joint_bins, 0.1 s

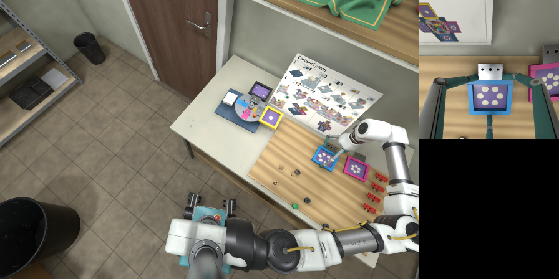R joints 90 79 -87 75 -91 86 -38, 517 -576 19, 0 -1 -100, -84 -55 0, 97, tips 0 -33 199, 33 21 199, -79 47 198. Torso joints 261. Base. Camera 133 -3 959, 36 6 -93, 16 -99 -1

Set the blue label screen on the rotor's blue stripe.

129 128 129 128 128 129 128 119 128 128 128 128 128 128 128 128 128 128 128 128 128
